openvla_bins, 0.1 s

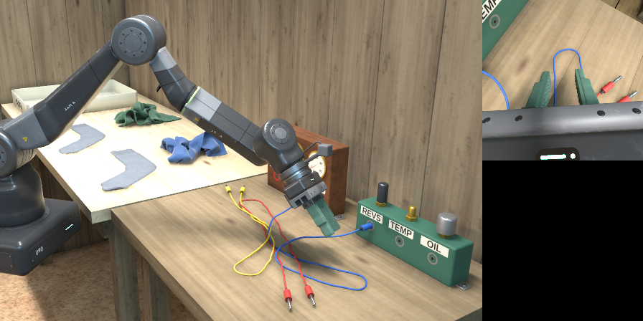R 188 143 1137, 52 84 -13, -43 14 -89, 34. Base. Camera 1474, 0 -94 -34

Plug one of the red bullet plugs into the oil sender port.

123 132 121 129 143 130 78 128 128 128
